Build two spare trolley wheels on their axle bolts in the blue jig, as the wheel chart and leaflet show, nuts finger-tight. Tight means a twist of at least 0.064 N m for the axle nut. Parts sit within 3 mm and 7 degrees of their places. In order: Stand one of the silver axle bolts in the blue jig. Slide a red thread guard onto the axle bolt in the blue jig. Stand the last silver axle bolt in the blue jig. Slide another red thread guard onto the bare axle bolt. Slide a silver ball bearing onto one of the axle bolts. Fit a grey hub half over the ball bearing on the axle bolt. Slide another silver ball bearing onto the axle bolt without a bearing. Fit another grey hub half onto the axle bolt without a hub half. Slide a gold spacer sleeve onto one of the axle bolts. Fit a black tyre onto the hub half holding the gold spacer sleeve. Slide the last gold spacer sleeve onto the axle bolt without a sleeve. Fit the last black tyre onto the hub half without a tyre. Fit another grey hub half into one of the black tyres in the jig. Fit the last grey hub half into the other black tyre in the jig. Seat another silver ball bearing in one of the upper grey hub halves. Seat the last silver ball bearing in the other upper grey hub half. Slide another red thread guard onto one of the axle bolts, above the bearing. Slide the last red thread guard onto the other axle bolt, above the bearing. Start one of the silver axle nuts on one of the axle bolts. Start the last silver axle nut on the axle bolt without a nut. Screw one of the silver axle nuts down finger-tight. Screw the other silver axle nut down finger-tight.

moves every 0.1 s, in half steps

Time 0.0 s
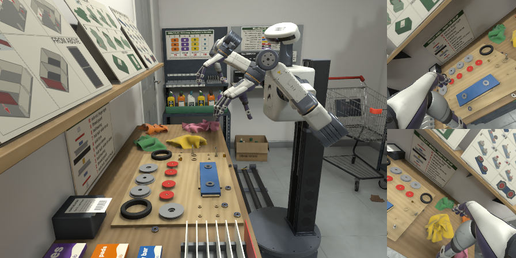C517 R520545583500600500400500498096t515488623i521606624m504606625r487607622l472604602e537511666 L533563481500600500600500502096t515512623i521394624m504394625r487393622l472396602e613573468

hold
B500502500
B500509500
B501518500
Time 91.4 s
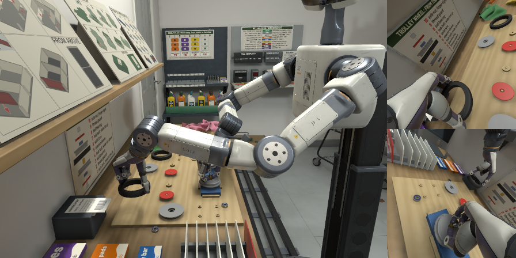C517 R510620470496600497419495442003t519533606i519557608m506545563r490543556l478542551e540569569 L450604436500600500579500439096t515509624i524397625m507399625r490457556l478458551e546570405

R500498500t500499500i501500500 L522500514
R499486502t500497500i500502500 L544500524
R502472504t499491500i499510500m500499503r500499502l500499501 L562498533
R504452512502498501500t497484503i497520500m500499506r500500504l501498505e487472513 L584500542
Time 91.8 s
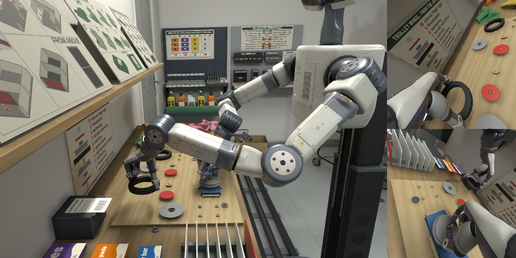C517 R510617471496600497418495442014t518526607i519565608m506545565r490542557l478541551e540569570 L459604441500600500579500439096t515509624i524397625m507399625r490457556l478458551e550575402

R508440521502494501500t497488502m500500506r500499504l501499504e487462525 L598500551500502500500
R512440542502492501500t497493500m500500506r501497504l501498504e495458546 L603500554
R519448565501490498500m500499505r500498504l501499504 L604500557
R525468593502490497500t500499499i499501500m500499504r500499505 L604500557
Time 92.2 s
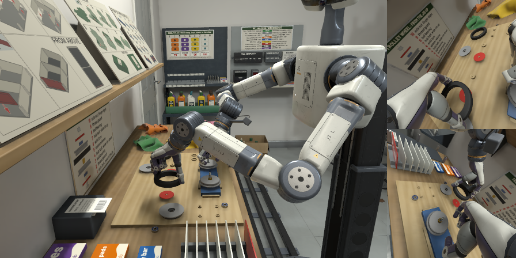C517 R513606480496600498422496438030t515516608i516578608m506544573r490540563l479539557e539562578 L478604451499600500579500438096t515509624i524397625m507399625r490457556l478458551e561584398

R529484609502488497500l500501503 L605500558
R533496619501488498500l500500501 L605500558
R536500621501488498500l500500501e576460617 L602500556
R535500622501488498500 L599500553
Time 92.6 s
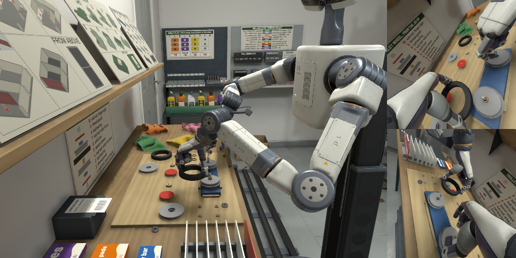C517 R520605503497600498427497432030t516516607i516578608m506544574r490540566l478539559e551556600 L498604462499600500579500438096t515509624i524397625m507399625r490457556l478458551e570591396

R533500621502488497500 L590500548
R533502621502488497500 L570502538t501488503m499506501
R535502622502488497500 L549504528
R535504620501488498500 L525506513
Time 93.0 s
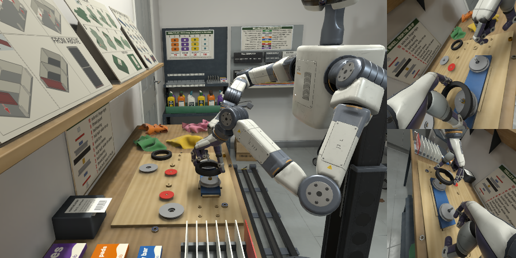C517 R526605526499600499432499426030t516516607i516578608m506544574r490540566l478539559e571545619 L511605469500600500579500438096t516509624i523397625m506399626r490457556l478458551e576595398

R532508613501490498500 L509504505498502499500
R527526594502490497500 L502504501
R519542568502490497500
R510552541501492498500
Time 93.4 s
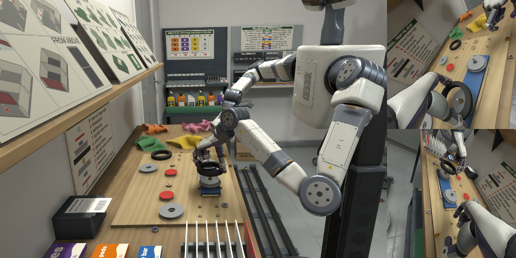C517 R531610543500600500438500422030t516516607i516578608m506544574r490540566l478539559e588537627 L512605470500600499578500438096t516509624i523397625m506399626r490457556l478458551e576595398

R504550521501494498500
R500534507
R500516500 Lt499489503i500507502m501506500
R500504500
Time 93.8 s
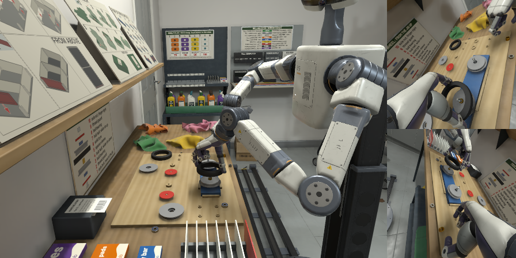C517 R531616544500600500439500421030t516516607i516578608m506544574r490540566l478539559e589538627 L511606470500600499578499438096t516509624i523397625m506399626r490457556l478458551e576595398

hold
hold
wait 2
R501510498t501511499i501488500
R503520499
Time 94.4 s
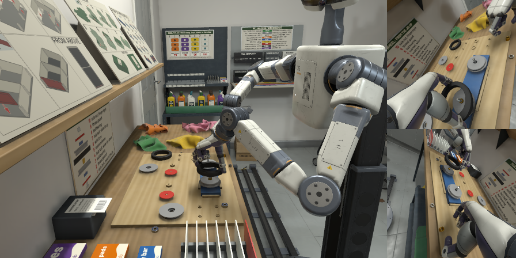C517 R531616544500600500439501421027t516518607i516576608m506544574r490540566l478539559e589539627 L511605470500600499578499438096t515510624i524398625m507400626r490457556l478458551e576595398

R503536499500502500500i501495499
R503542499t500499500i500497500
R502542497t500497500
R501534498t500498500i500498500
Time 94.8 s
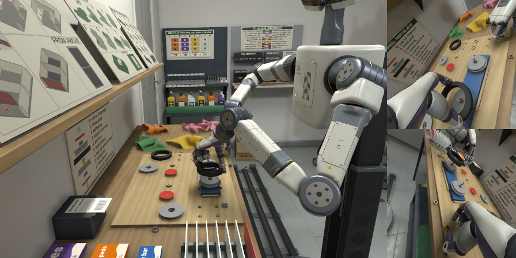C517 R532624544500600500438501421017t517524607i517567608m506544574r490540566l478539559e587542626 L511605470500600499578499438096t515510624i524398625m507400626r490457556l478458551e576595398

R500528500t501503500
R500522500t500501499i500498499e492504498
R500516500t500503499i501495499m500500498r500500498l501500499
R500508500t501504500i501495500m500500501r500500501l501500500
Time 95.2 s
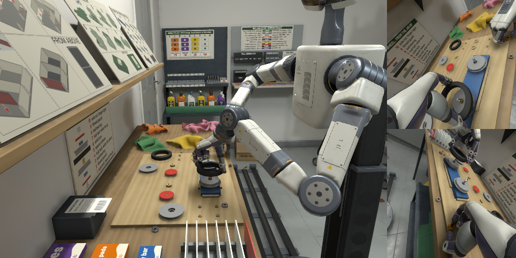C517 R532628544500600500438500421014t517525606i518565607m506544573r490540565l479539559e585543625 L511605470500600499578499438096t515510624i524398625m507400626r490457556l478458551e576595398

Ri501496501m500500501r500500501
Rt500504501i500496501r500500501l500500501
Rt500503500i500495500
Rt500503500i500495500
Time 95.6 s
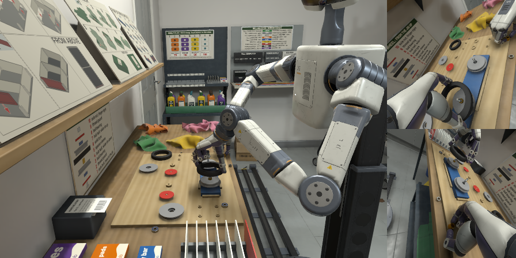C517 R532629544500600500438500421007t517530607i518560608m506543574r490540566l479539560e585543625 L511605470500600499578499438096t515510624i524398625m507400626r490457556l478458551e576595398

Rt500503500
Rt500504500
Rt500500499i500498499
R500498500t500502498i501495497m500500498r500500498l500500498
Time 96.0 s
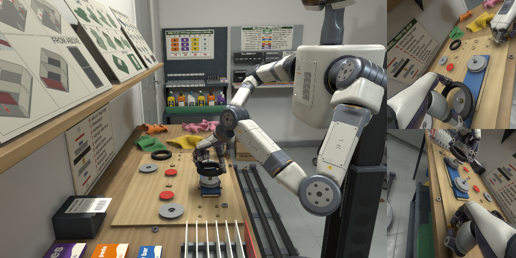C517 R532629544500600500438501421002t517533607i518557609m506543574r490540566l479539560e586543625 L511605470500600499578499438096t515510624i524398625m507400626r490457556l478458551e576595398

R500488500t501504497i502493496m500500497r500500497l501500497
R498474499t501505497m500500497r500500497
R496454495499500502500t500506498i501493497m500500497r500500497l501501497 L500498500
R493438489t500505498m500500497r500500497
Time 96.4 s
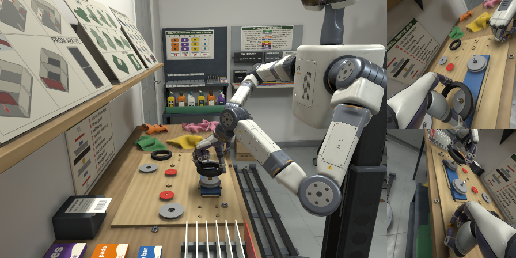C517 R532624544500600500438500421001t518534606i519556608m506544571r490540563l479539556e586542626 L511606470500600499578499438096t515510624i524398625m507400626r490457556l478458551e576595398

R487428476497500501500m500500497r500500497l500500498 Lt501488503i498506501
R479430461497500501500i501493496m500500497r500500497l500500498
R468442445496500502500
R457458432m500500497r500501497l500501498
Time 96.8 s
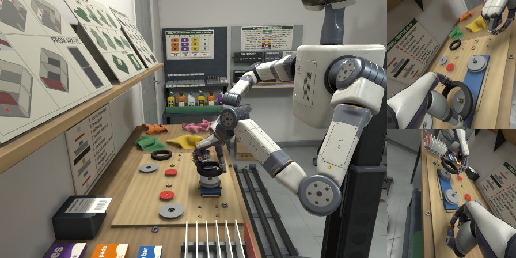C517 R528611537499600499438498421001t518534606i518556609m507544567r490540559l479540554e583540625 L512605470500600499578499438096t516510624i523398625m507399626r490457556l478458551e576595398

R451476416497500501500e413528458
R444488404497500501500
R442496403498500503500m500501498r500501499l500501499
R444498407498500503500 Lt499488503i500505502
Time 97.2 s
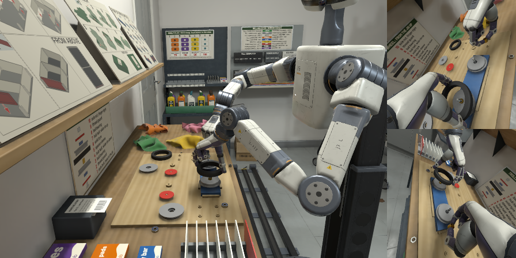C517 R518608520498600497438496421001t518534606i518556609m507544564r490541557l478541552e566547615 L511605470500600499578499438096t516510624i523398625m507399626r490457556l478458551e576595398

R456498426498500503500
R468498445r499501499l500501499
R481500470
R492500486
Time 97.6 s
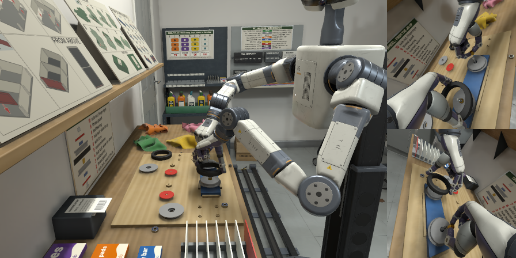C517 R511608508497600496438495421002t518534606i518556609m507545563r490542556l478542551e556551606 L511605469500600499578499438096t515509624i523397625m507399625r490457556l478458551e576595398

R498500496
hold
hold
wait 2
R503508499
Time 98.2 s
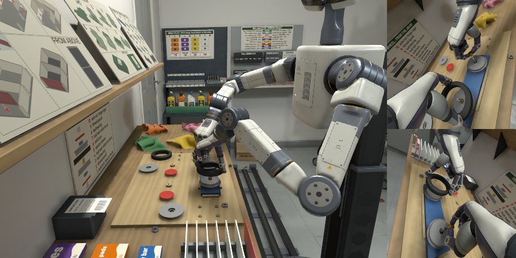C517 R510608508497600496438495421002t518534606i518556609m507545563r490542556l478542551e555551606 L511605469500600499578499438096t515509624i523397625m507399625r490457556l478458551e576595398

R503516499
R503522499502500501500
R501520498
R499516497
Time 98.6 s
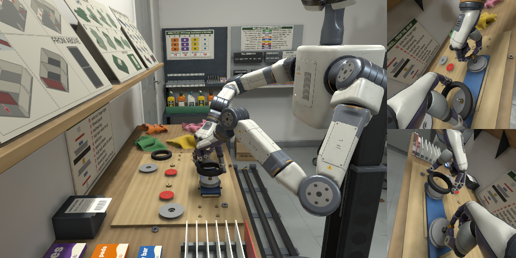C517 R511611508496600497439495421002t518534606i518556609m507545563r490542556l478542551e556553606 L511605470500600499578499438096t515509624i523397625m507399625r490457556l478458551e576595398

R498510499
R497506501
R497504501
R497504501
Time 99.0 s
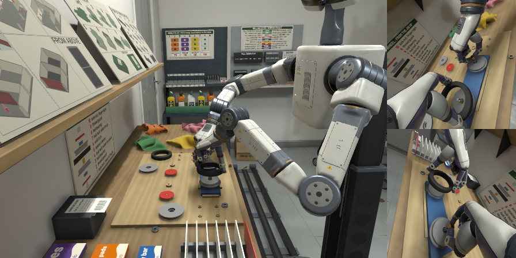C517 R510613508496600497438495421002t518534606i518556609m507545563r490542556l478542551e556554605 L511605470500600499578499438096t515509624i523397625m507399625r490457556l478458551e576595398

R500504500
hold
R503504499
hold
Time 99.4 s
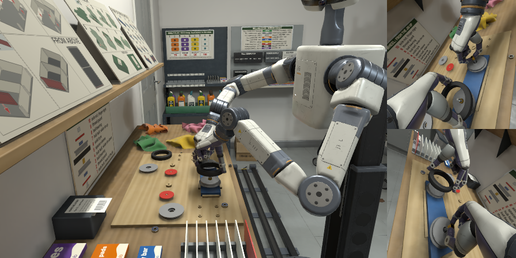C517 R510613508496600497438495421002t518534606i518556609m507545563r490542556l478542551e556554605 L511605469500600499578499438096t515509624i523397625m507399625r490457556l478458551e576595398

hold
hold
R500508500 L499508502501498498500
R500520500 L496518502
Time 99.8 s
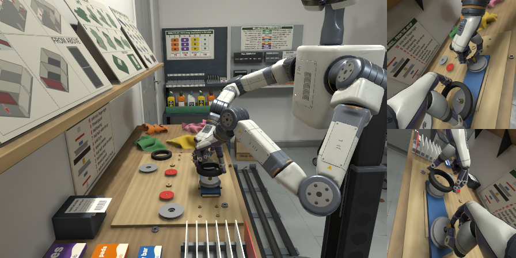C517 R510615507496600497438495421002t518534606i518556609m507545563r490542556l478542551e556554605 L511606470501600499578499438096t515509624i523397625m507399625r490457556l478458551e576595398

R500530500e498504496 L495528504499498494500
R500532500e497506493 L494532506497500493500
R497522501e499506497 L494528506495500492500
R500514500t500504498i501494496r500501500 L495522504495500492500
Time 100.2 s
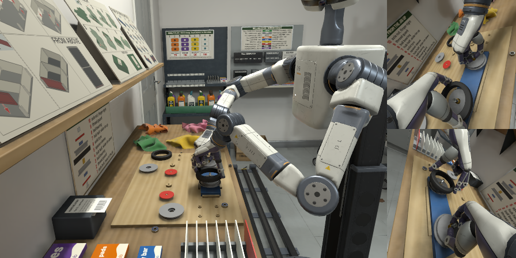C517 R510620507496600497438495421002t518534606i518556608m507545563r490542556l478542551e556556604 L510612471505600497579494438096t515509624i523397625m507399625r490457556l478458551e576596400

R500504500500504500500t500501499i500498499r500501500 L497514501
R500502500500506500500t500499500i500501500r500499500 L500510500
R500500500500506500500t500496501i500503500r500499500 L500506500
R500498500t500494501i499505500 L500504500
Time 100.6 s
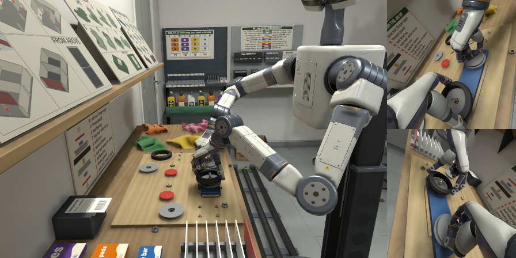C517 R510620507496600497436495423005t518531607i518558608m507545563r490542556l478542551e556557604 L510614471506600496578493438096t515509624i523397625m507399625r490457556l478458551e576596400

R499490502t499491502i498511500m500499505r500499504l500498503
R499478502t499491501i499508499m500500506l500499503 L504500498
R494458506500502500500t499496499m500500506r500499507l501498506 L505500496
R488446509t500503499m500500506l501500504 L505500496
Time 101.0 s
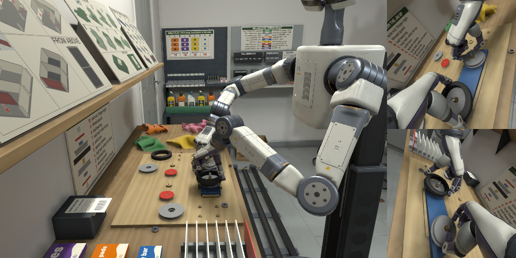C517 R510614508496600497435495424018t517523607i517567607m507544570r490540562l478540556e556555605 L511614470506600496578493438096t515509624i523397625m507399625r490457556l478458551e576596400

R473442521501506498500i500499500m500499505r500500504l500500503 L504500498502500504500
R459448533501508498500r500500502l500500502 L504500498504500505500
R440462548501510498500r500500502 L502500497505500508500
R428478557501508498500 L501500498506500509500
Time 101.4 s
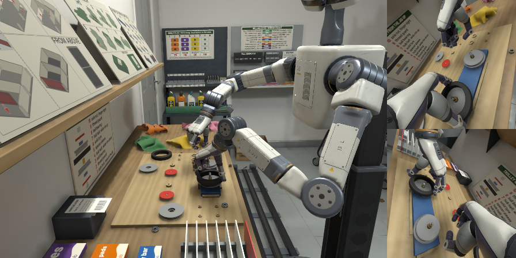C517 R501606515497600497432496427013t517527607i517566607m507543574r490540565l478540558e556549607 L511614470503600499579497438096t515509624i523397625m507399625r490457556l478458551e578597398

R415492565502508497500l501499501 L499506502
R410496569501508498500 L498508503
R409500571501510498500e492484498 L497506501
R409500571501510498500e488488493
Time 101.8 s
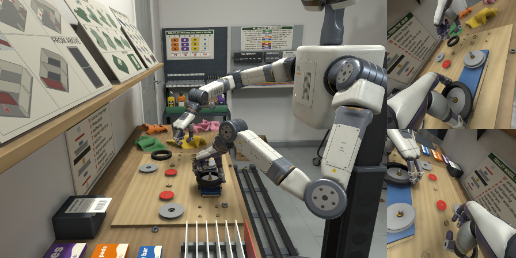C517 R484605528499600498427498431013t517527607i517566607m507543574r490540566l479539559e555546608 L511615470501600501579500438096t515509624i523397625m507399625r490457556l478458551e580597398

R408500570501510498500e484490488
R410500569501510498500 L500500500
R410502569500510500500
R416508564500508500500
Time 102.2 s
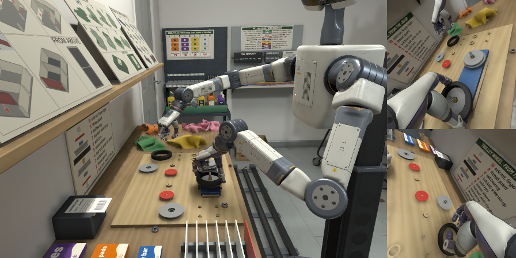C517 R467605542500600498423499436013t517527607i517566607m507543574r490540566l479539559e552545605 L511615470501600501579500438096t515509624i523397625m507399625r490457556l478458551e581597398

R433524553503508499500
R452538536503508499500
R473546521
R488542512500504500500
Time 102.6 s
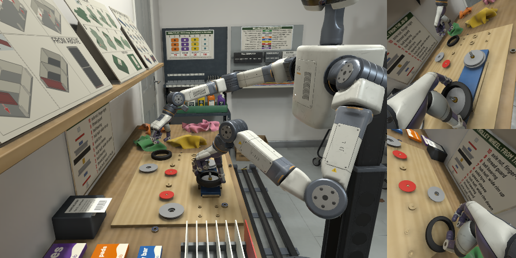C517 R458612548501600499421500439013t517527607i517566607m507543574r490540566l479539559e548548600 L511615470501600500579500438096t515509624i523397625m507399625r490457556l478458551e580597398

R495528504
R499514502
hold
hold
